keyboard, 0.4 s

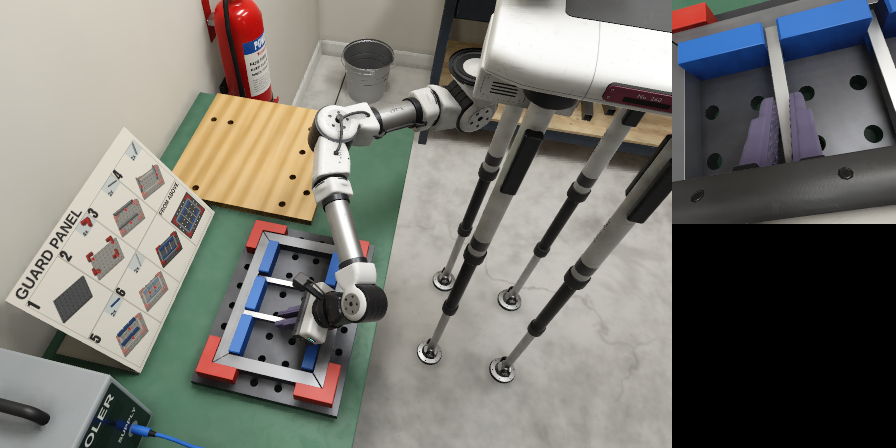R -106 945 427, -71 68 17, 23 -1 97, 12. Base. Camera 999, 0 82 58, 100 0 0

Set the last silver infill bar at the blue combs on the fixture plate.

> f10 x12
